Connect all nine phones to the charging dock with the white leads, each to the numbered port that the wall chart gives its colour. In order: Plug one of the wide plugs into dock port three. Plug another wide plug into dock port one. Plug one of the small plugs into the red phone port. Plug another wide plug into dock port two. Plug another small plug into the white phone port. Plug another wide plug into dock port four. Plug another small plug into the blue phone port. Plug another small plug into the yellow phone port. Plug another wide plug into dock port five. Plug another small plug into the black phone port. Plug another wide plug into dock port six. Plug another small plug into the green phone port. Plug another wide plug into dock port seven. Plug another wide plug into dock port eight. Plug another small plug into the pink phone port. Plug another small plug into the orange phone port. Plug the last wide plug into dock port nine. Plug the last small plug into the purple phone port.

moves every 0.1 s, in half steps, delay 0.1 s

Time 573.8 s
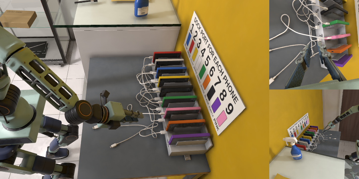C552 R508673346568567529567427513022e396575356

R481510505497538518500
R484510503497536518500e482496522
R485508504498534517500e492500532
R485508507498534517500
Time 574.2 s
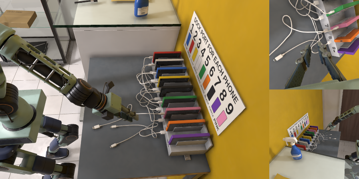C552 R503675347563578508578438492022e388573359

R485508504498538520500
R484510503498544522500
R483512504496548524500
R480512504496550524500
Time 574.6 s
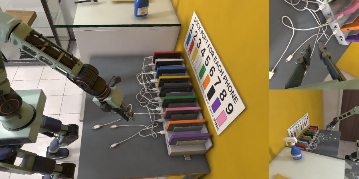C552 R500677348551586491581449470022e389574370

R481510505496550527500
R484512505497548528500
R485514504499548527500
R484514500500546528500
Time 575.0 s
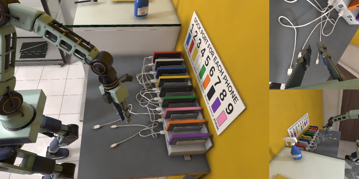C552 R496679349526593474573463442022e399583390

R484514503501546530500
R486514501504546530500
R484514500507544531500
R485514497508544532500
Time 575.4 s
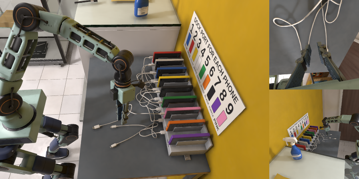C552 R493682350495595470554478419022e415595398

R485516497508542532500
R485514497511540530500
R486512496512534524500
R491510495509524518500
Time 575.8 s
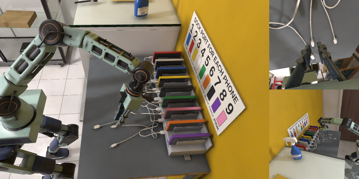C552 R489685349464592483529493404022e433607392

R493506498506514511500
R497502500504506505500
hold
hold
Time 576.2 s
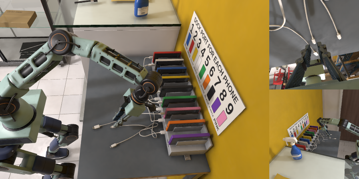C552 R488687348454589492517500401022e439612387

R497512500500500500500
R493524498
R493530498500502500500
R494530499
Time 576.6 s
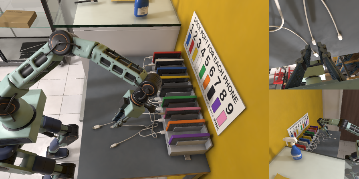C552 R487690348454588492517500401022e439612387

R497524500
R500516500
R500508500
hold
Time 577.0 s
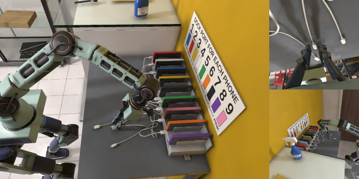C552 R486695348454589493516500401022e440614388

hold
R500500500500500500478
hold
hold
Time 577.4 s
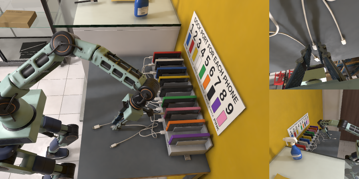C552 R486695348454589493516500401018e440614388

hold
hold
hold
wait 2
R500492500
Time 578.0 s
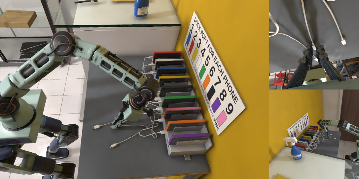C552 R486695348454589493516500401011e440614388

R500484500499498498500
R502476499499490493500
R506474498500480487500
R510476500501470479500
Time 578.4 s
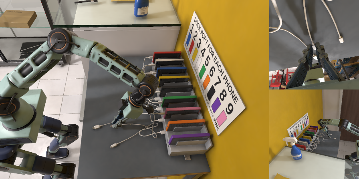C552 R487691348458590490521499402011e438611389

R512480498501460473500
R513482497503456469500
R515484496505454468500
R515486493506454469500
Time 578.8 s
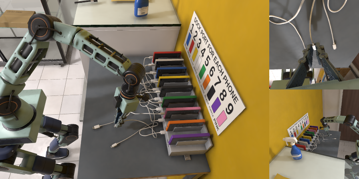C552 R490687347482597483549494413011e425599392

R515486493507454471500
R517486492509452472500
R517488492508452475500
R518488493508452475500
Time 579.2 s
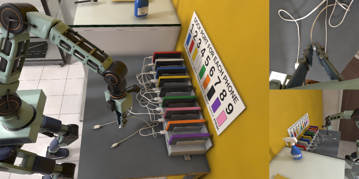C552 R493684346509599488575485435011e411586385

R518488493510452474500
R518488491510450474500
R520490489510450477500
R521490491508450478500
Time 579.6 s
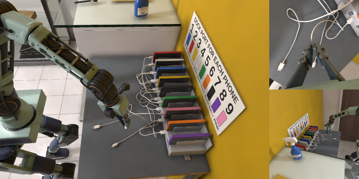C552 R497681344530595502590472466011e402578372

R521490491507450477500
R522488490506450475500
R524488488506448475500
R524490488504448473500
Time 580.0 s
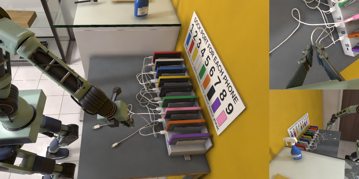C552 R501679342541589518591459494011e401577362

R525490490503450472500
R525490490503452469500e539516471
R527490489505454468500
R527490489508456465500
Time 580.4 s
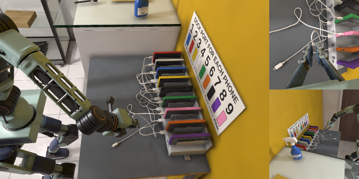C552 R508677339549578539574439529011e408579355

R526490487510458464500
R528492487513460462500
R528494487517464461500
R530498486524468460500
